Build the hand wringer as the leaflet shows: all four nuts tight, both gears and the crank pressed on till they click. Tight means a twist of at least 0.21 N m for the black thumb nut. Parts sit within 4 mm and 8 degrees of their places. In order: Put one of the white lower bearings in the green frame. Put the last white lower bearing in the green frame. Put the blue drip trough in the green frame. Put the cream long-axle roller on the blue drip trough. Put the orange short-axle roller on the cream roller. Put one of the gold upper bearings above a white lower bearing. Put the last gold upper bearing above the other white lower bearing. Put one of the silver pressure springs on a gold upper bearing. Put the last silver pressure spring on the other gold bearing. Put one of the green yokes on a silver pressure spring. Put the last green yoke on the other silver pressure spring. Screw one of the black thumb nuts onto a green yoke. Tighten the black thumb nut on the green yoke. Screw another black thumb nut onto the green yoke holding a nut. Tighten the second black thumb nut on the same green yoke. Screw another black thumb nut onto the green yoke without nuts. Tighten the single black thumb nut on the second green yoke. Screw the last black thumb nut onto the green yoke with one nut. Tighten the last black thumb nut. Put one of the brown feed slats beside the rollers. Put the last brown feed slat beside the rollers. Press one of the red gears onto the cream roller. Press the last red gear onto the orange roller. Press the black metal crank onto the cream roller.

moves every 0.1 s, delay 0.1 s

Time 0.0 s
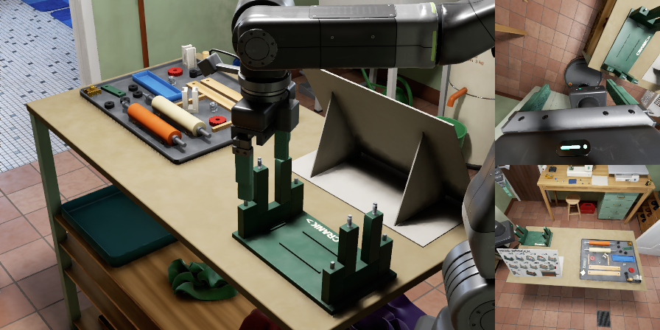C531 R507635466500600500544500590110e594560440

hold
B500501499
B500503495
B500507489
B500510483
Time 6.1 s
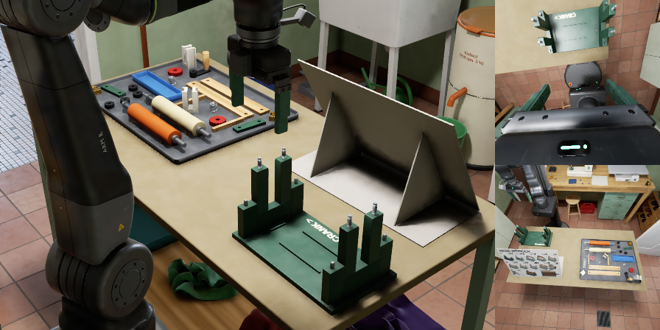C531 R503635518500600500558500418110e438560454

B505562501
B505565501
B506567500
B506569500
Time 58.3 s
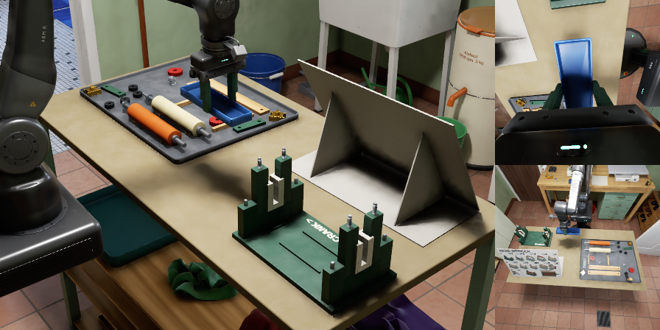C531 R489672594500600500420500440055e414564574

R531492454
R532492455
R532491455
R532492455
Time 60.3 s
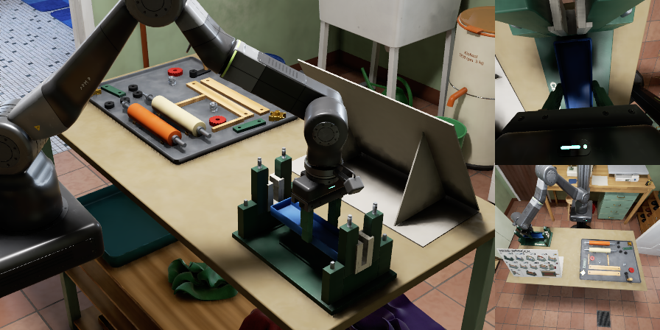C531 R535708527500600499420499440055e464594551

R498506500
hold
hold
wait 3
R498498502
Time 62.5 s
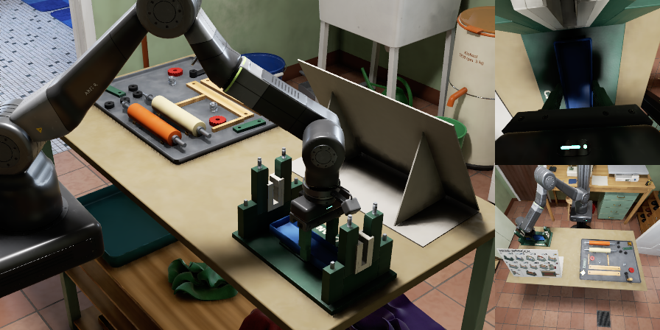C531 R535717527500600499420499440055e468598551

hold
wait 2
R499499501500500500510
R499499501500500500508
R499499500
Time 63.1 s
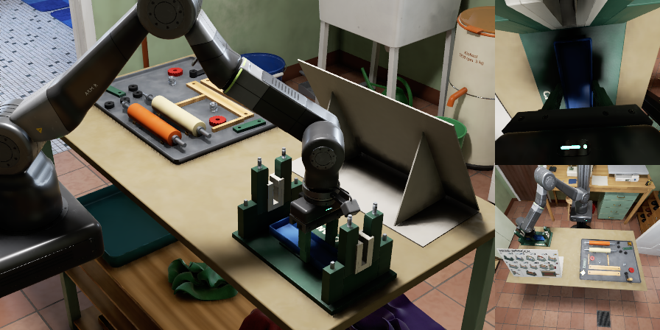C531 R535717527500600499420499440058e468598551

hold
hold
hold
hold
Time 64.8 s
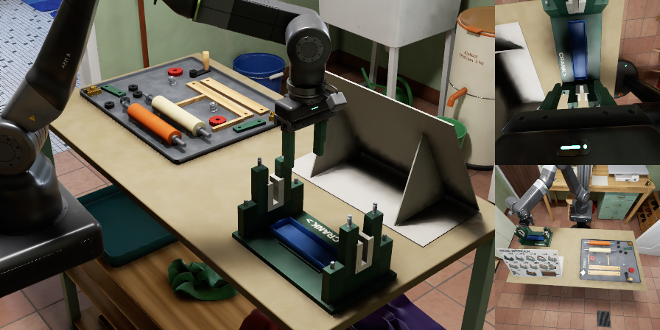C531 R525671546500600499421500439063e441575560

R471503547
R472506547
R472508547
R471510547
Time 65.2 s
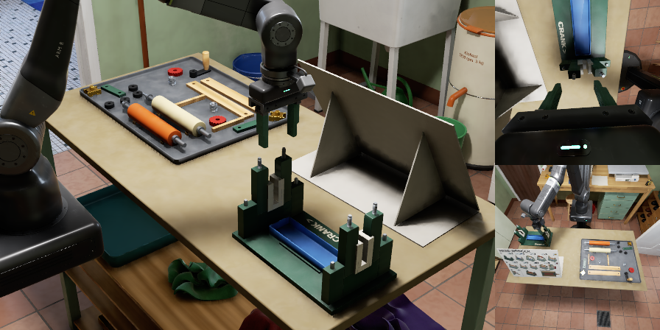C531 R513674566500600500421500439063e432570568

R471511547
R472510547
R472510546
R472510546
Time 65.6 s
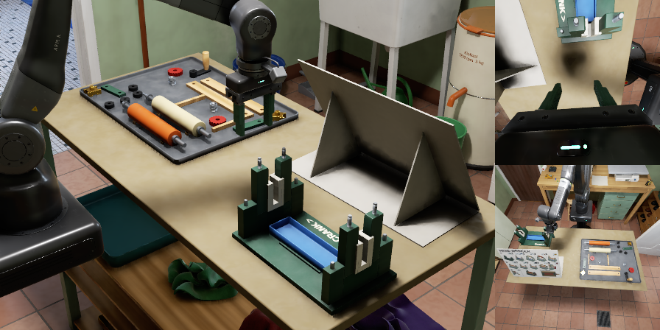C531 R502679587500600499421500439063e426569575

R472510547
R472511546
R472511546
R473511546
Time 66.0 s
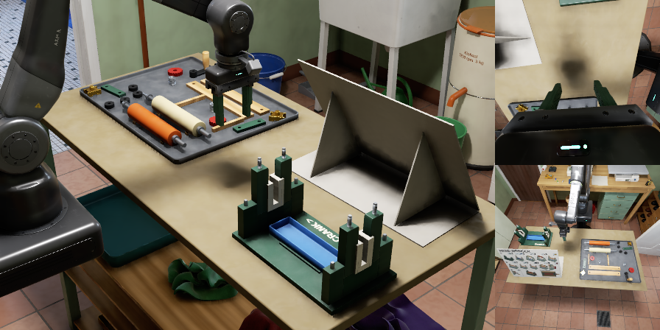C531 R490684608500600499421500439063e422568583

R473511546
R472511546
R472511546
R472511546
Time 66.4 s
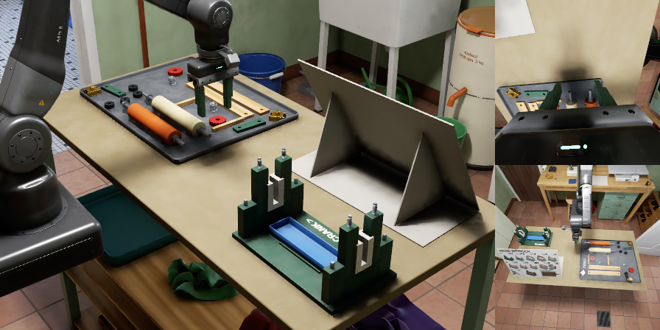C531 R479689629500600499421500439063e419570592

R473510546
R473511546
R473511546
R473512546
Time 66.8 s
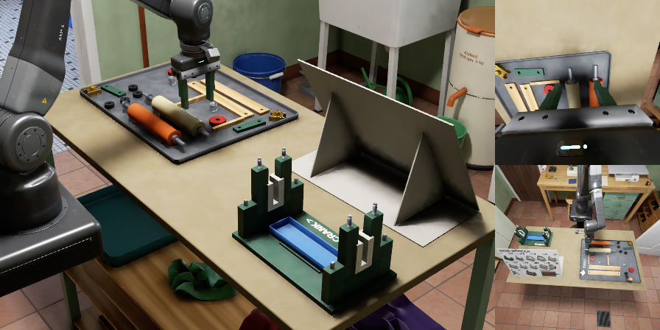C531 R468694650500600499421500439063e416574604

R473513545
R473514544
R477515538
R482515530
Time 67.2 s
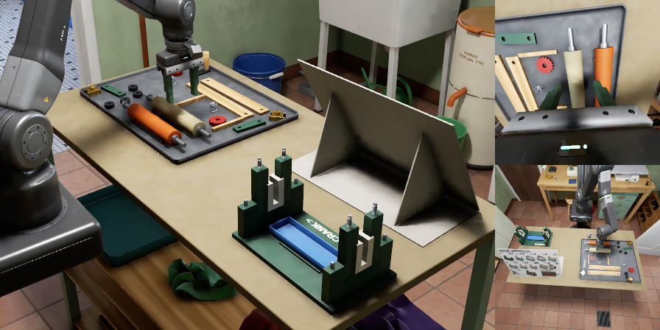C531 R457700669500600499421500439063e413580616

R490513517
R496511505
R499506499
hold
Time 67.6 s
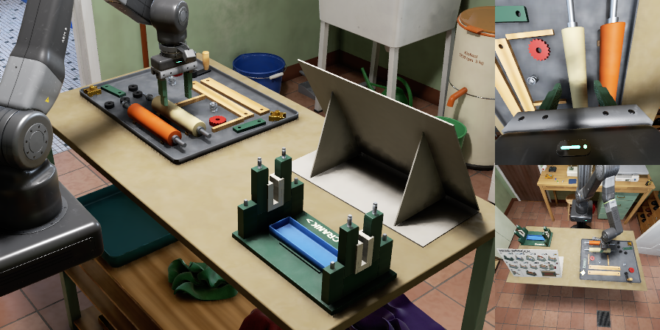C531 R455705674500600500421500439063e413583621

R500499499
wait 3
R500499498
R501499497
hold
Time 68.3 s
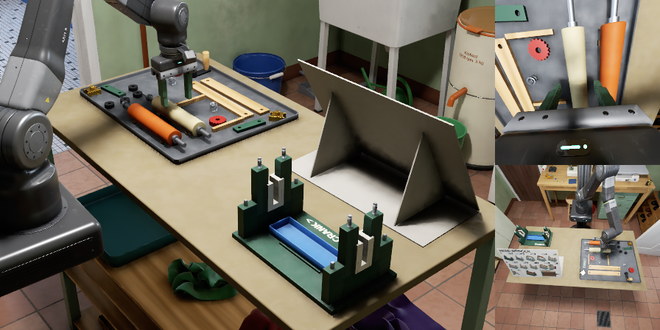C531 R455705674500600500421500439063e413583620

hold
hold
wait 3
R500512499
R500525498
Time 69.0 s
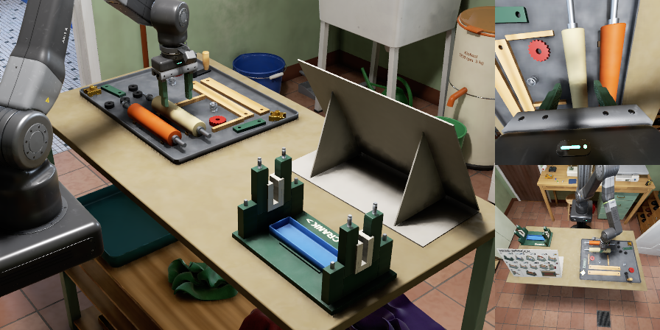C531 R455706673500600500421500439063e414584621

R500530498
R499526499
R499518499
R499509499
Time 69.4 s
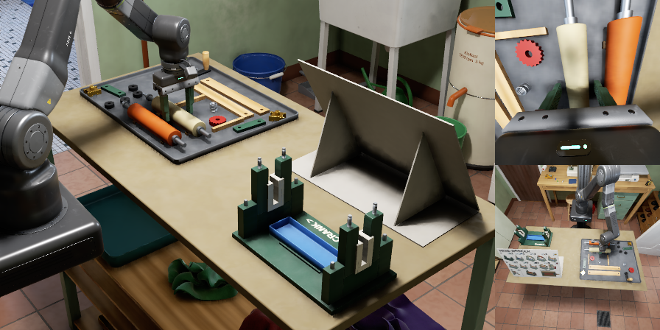C531 R455718673500600500421500439063e416590627

R500503499
hold
hold
R500499499500499500460
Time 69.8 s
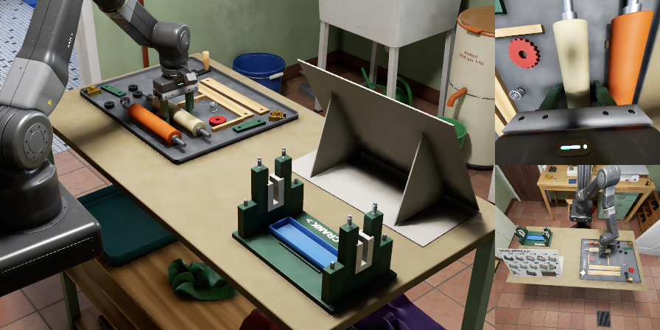C531 R455720673500600500421500439063e416590628

R500499499500499500460
R500499499500500500460
hold
hold
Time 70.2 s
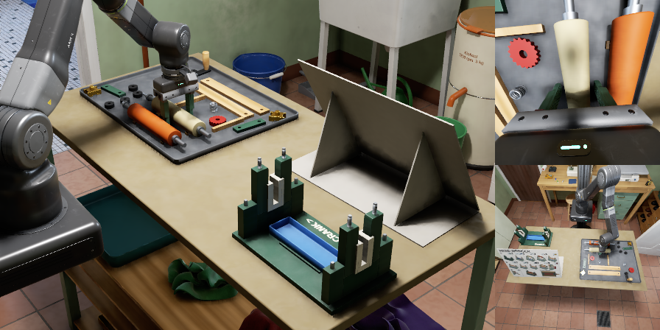C531 R455720673500600500421500439055e416590628

R500499499500500500460
R500499499500500500490
R500499499501500500490
R500499499501500499490
hold
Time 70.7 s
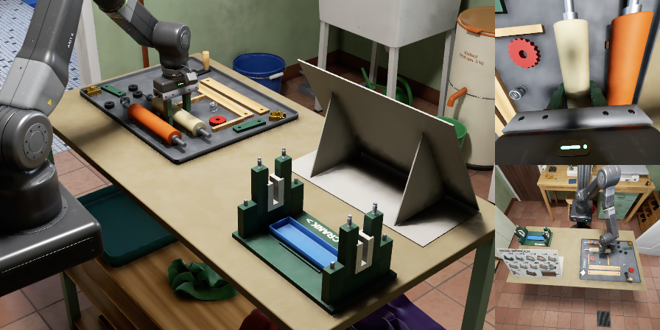C531 R455720673500600500421500439043e416590628

R500499499500500500500
hold
hold
hold
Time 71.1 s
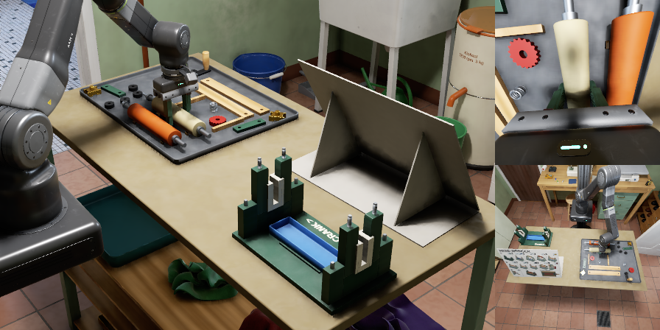C531 R455720673500600500421500439043e416590628

R502486492
R505474484
R510468470
R513470458
R516473452
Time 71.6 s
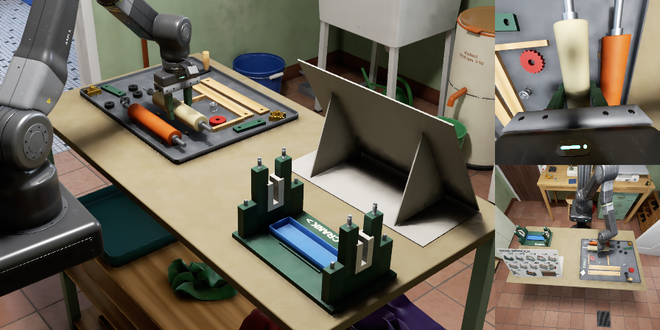C531 R458710664500600500421500439043e416581616

R516476452
R516478451
R517479450
R517479450
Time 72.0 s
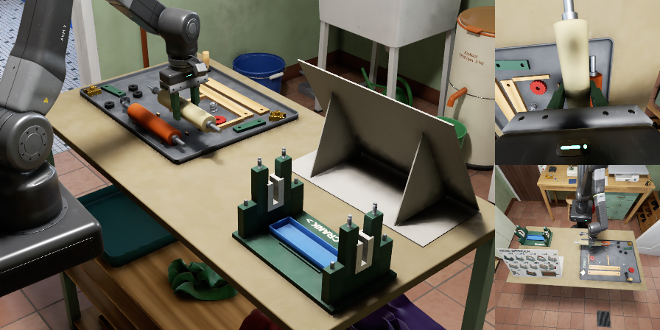C531 R465701643500600500421500439043e416573601

R517480451
R516480451
R517480450
R518480450
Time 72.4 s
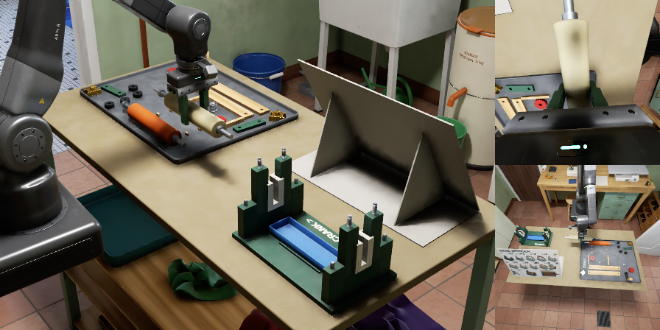C531 R471693622500600500421500439043e415567587

R520480451
R522480453
R525480454
R527480455
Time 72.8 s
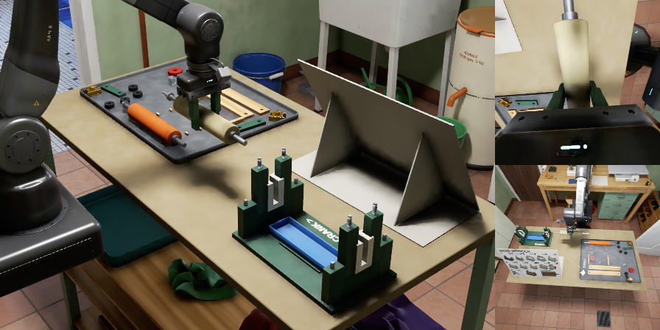C531 R480685601500600501421500439043e415565577

R528480456
R529480457
R530480458
R532480459
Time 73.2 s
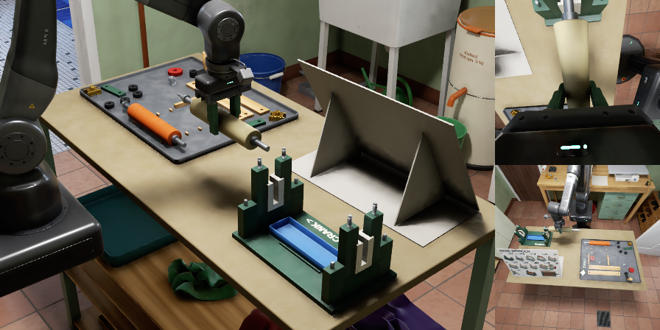C531 R492678581500600501421500439043e418565570

R533480459
R533481459
R533481459
R533482459
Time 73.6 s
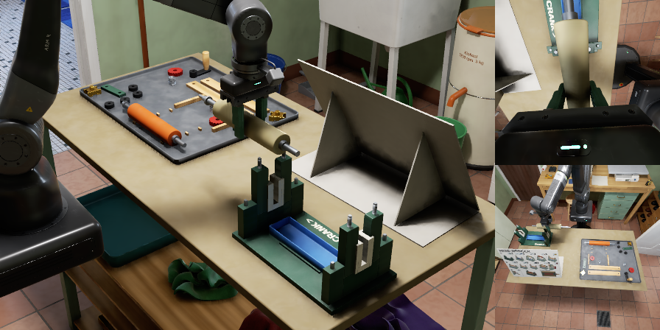C531 R506670563500600500421500439043e426567565

R534484459
R534489459
R533494460
R532504461
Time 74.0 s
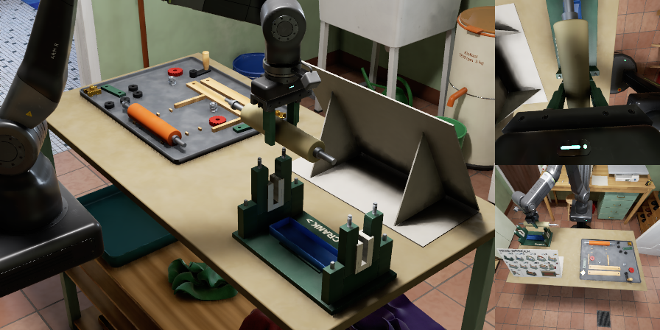C531 R521665545500600500421500439043e438573559

R529515464
R520531474
R510542486
R503543496
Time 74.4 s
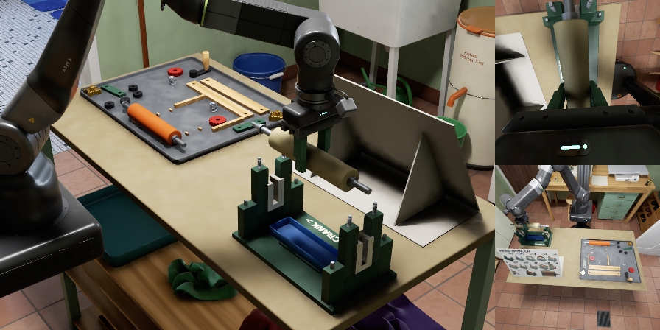C531 R532676531500600500421500439043e451581553

R500537500
R498525501500501500500
R498514501
R498504501
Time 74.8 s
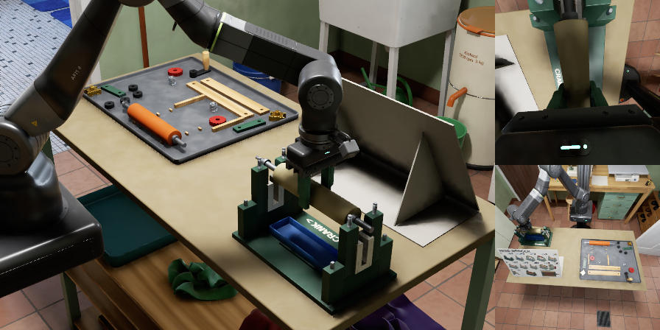C531 R533691530500600500420500439043e456585553

hold
R498497500
hold
hold
hold
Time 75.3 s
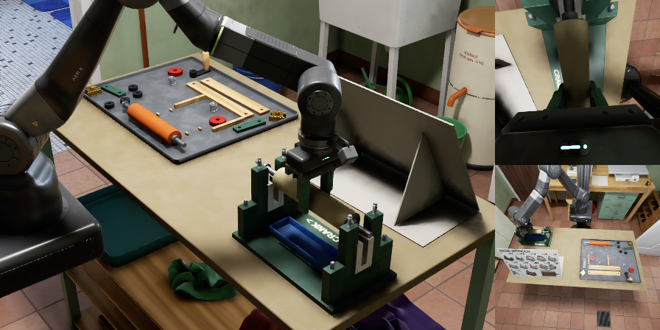C531 R532692530500600500420500439043e456586553

R498497501
R497497502
hold
hold
hold
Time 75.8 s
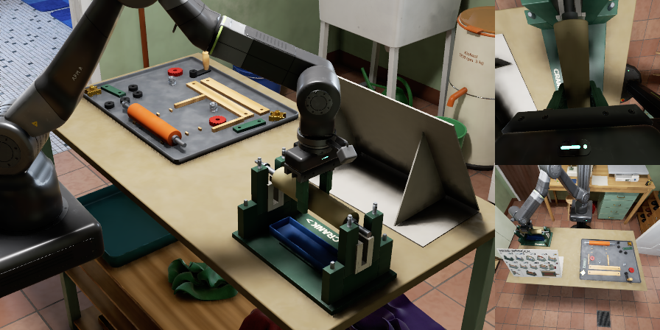C531 R532692531500600500420500439043e455585553

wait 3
R499500500
R499503500
R498505501
R498506501
R499511500
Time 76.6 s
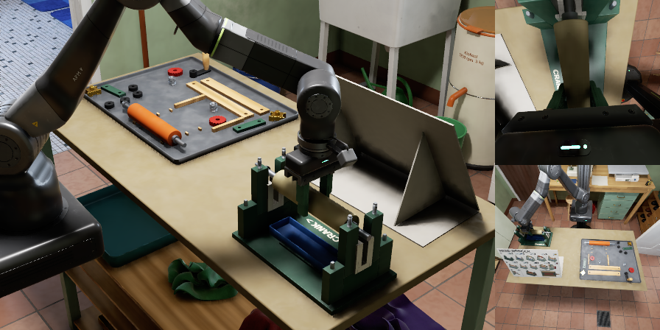C531 R532694531500600500420500439043e457586553

R499517500
R498522500
R498523500
R499516500
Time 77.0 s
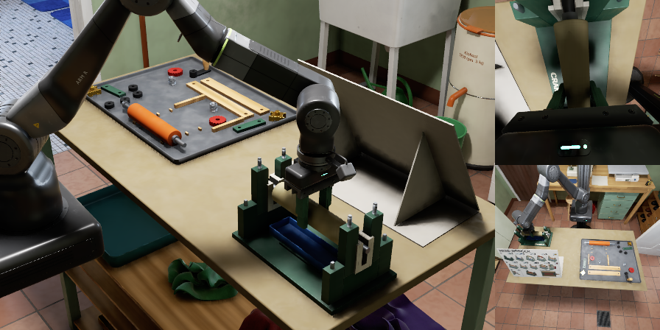C531 R532704531500600500420500439043e461591553

R498508500
R498501501
hold
hold
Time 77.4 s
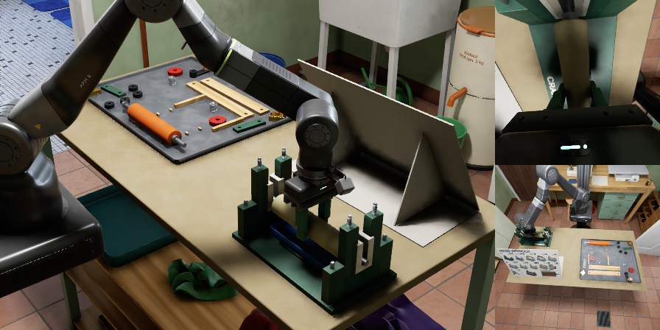C531 R532708531500600500420500439043e462592553

R499499500500500500510
R499499500500500500508
hold
hold
hold
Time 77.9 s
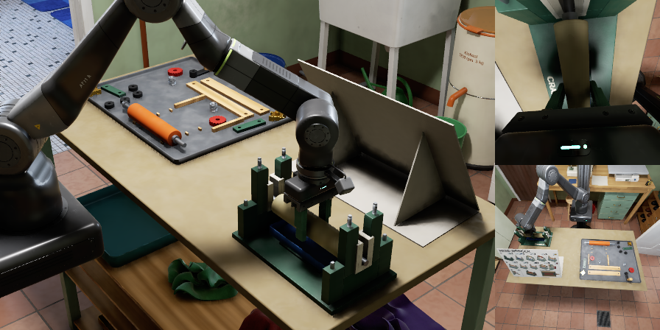C531 R532708531500600500420500439051e462592553

hold
hold
hold
R498484500
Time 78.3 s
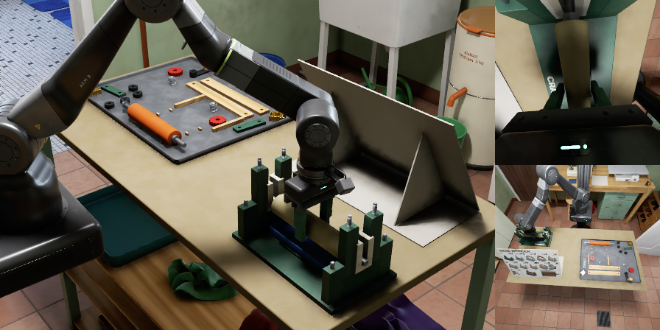C531 R532708531500600500420500439051e462592553

R498466501
R497453503
R495450508
R490454520
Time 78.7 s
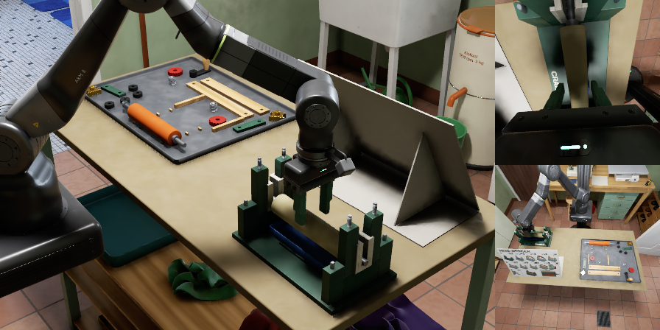C531 R531693532500600500420500440051e454584554

R483463533
R478475542
R476486547
R476496549
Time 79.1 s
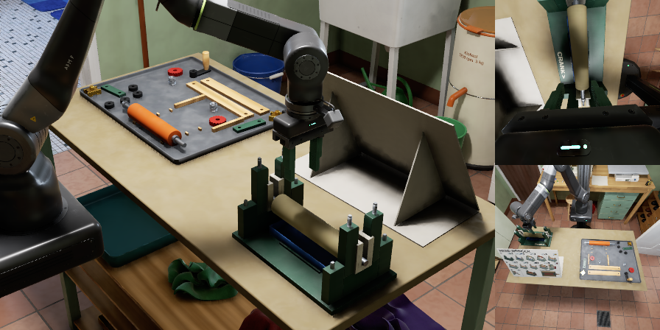C531 R525679547500600500420500439051e443576562

R476501549
R475505549
R475507550
R475508549
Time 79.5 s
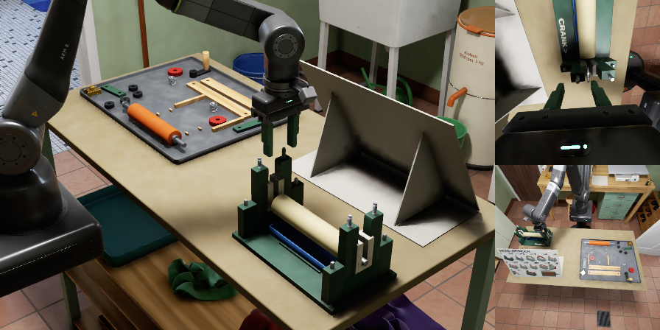C531 R515680569500600500420500439051e436572570

R474508549501499500503
R472508548
R471508546
R469508545
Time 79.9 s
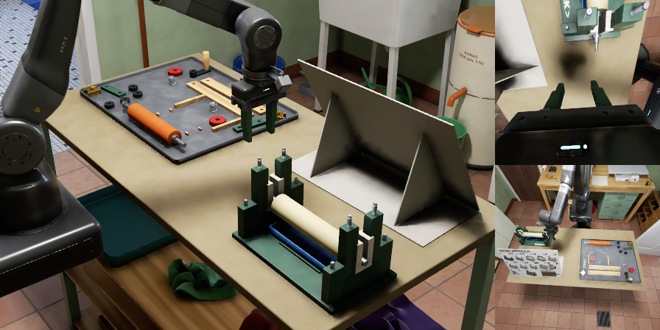C531 R504684590500600500421500439051e430571578

R467508544
R465508542
R463508541
R462508540
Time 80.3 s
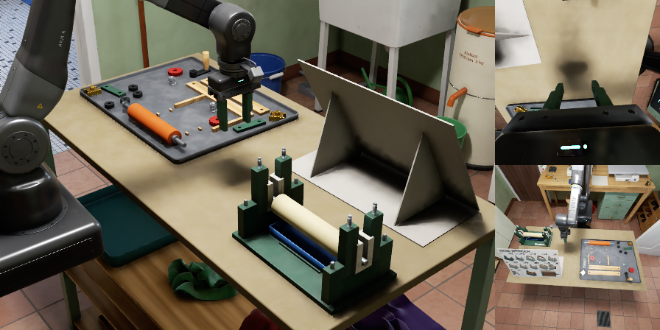C531 R491688610500600500421500439054e423570586

R462508539
R462508538
R461508538
R460508537
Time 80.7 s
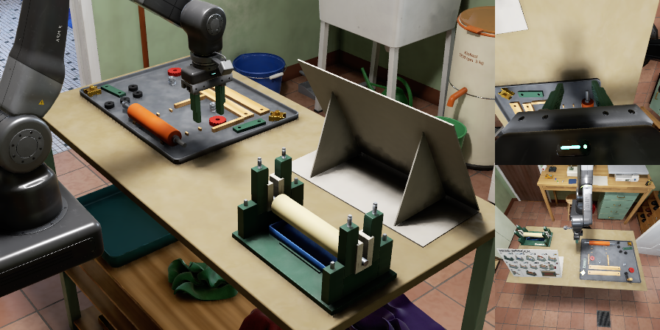C531 R474692627500600500421500439054e416570593

R460508537
R460509537
R460509537
R461510536
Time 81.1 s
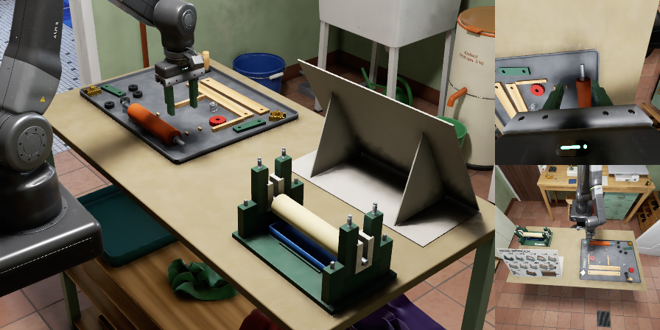C531 R457696644500600500421500439054e410571601

R462511535
R466512531
R473513525
R485513515
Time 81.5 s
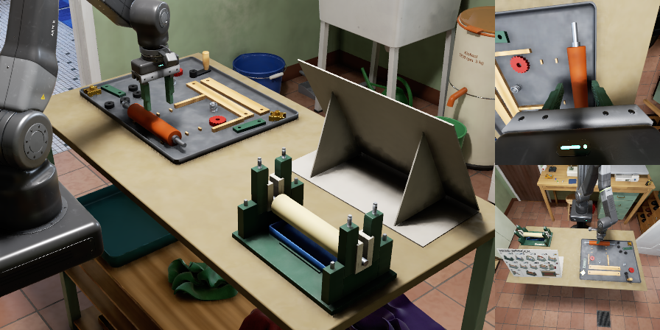C531 R442701659500600500421500439054e405574610

R494512504
R499506499
R500501499500500500500
R500499499
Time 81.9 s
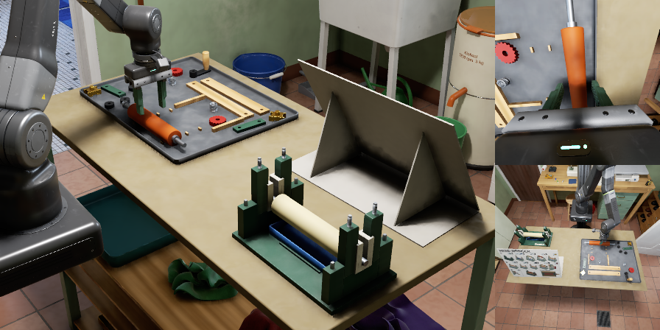C531 R440705662500600500421500439054e405576613

hold
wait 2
R501500498
R501500497
hold
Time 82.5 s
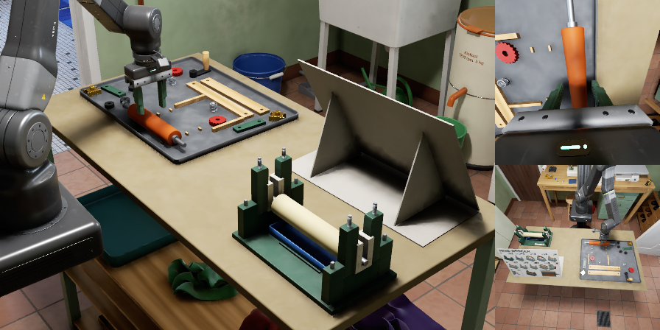C531 R440706662500600500421500439054e405576613

R500499499
hold
R500499499
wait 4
R500512499
